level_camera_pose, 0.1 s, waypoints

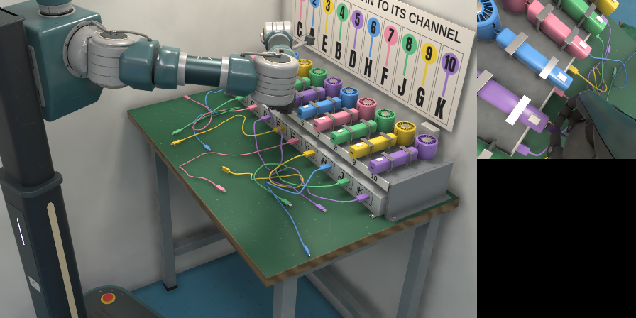R 110 778 1455, -25 84 48, 40 54 -74, 0, tips 18 35 107, 19 56 108, 7 45 63, -10 43 56, -22 41 51. Base. Camera 892, 0 55 83, 100 0 0
R528694614475584548540554426000t500500500i500500500m500500500r500500500l500500500 B500500500

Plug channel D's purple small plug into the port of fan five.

R529694614475584548539554426000t502520483i503484490l501499501 B500499500
